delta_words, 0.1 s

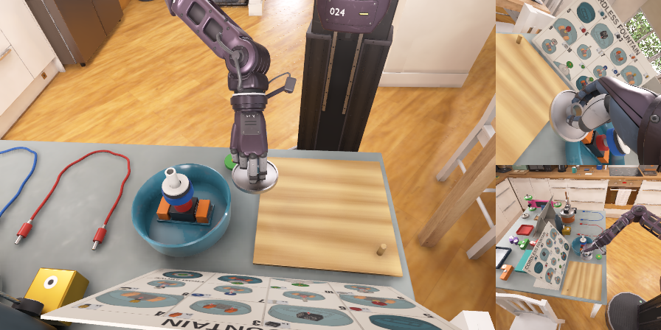R -11 461 376, -6 99 -9, 3 -8 -100, 21, tips 13 22 104, 20 55 105, 4 57 105, -8 34 49, -18 34 44. Base. Camera 1433, -5 76 65, 100 6 0

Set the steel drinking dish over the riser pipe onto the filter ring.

R left 49 up 33 near 6 tipnear 3 cw 1 tipleft 2 close 15t503527489i498487496m500486494r500501499l500501499 B500500500
